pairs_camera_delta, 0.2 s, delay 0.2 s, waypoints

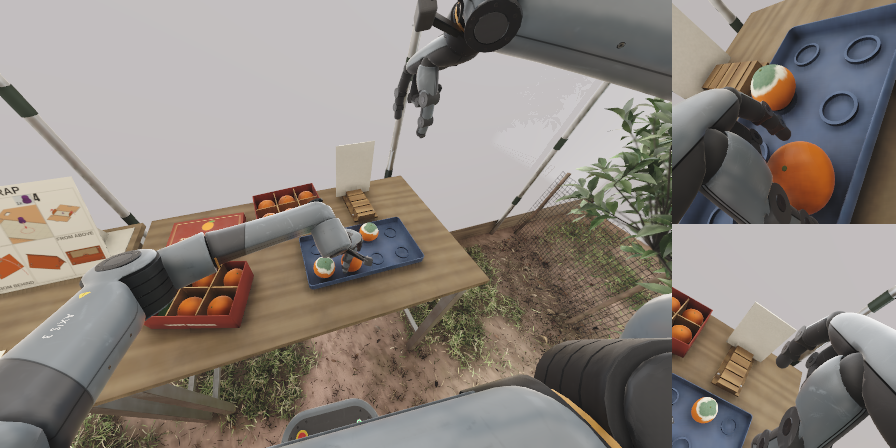R 143 -198 422, 0 69 73, -19 -71 67, 43, tips 17 6 124, 27 86 125, 6 44 75, -13 40 67. L 47 104 703, 0 69 72, -38 67 -64, 51, tips 17 0 124, 28 -91 125, 6 -43 74, -13 -40 67. Base. Head -12 47. Camera 640, 0 -68 -73

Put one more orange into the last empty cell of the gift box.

R: position x=+0 y=+0 z=+0 grip=+1 thumb thumb_x=+0 thumb_y=+0 thumb_z=+0 index index_x=+0 index_y=+0 index_z=+0 middle middle_x=+0 middle_y=+0 middle_z=+0 ring ring_x=+0 ring_y=+0 ring_z=+0 | L: position x=+0 y=+6 z=+6 rotation rx=+0.3 ry=-0.3 rz=-0.1 grip=-6 thumb thumb_x=+0 thumb_y=-4 thumb_z=+0 index index_x=-1 index_y=+4 index_z=+0 middle middle_x=+0 middle_y=+0 middle_z=+0 ring ring_x=+0 ring_y=+0 ring_z=-1 | base forward=+0 left=+0 turn_left=+0.0
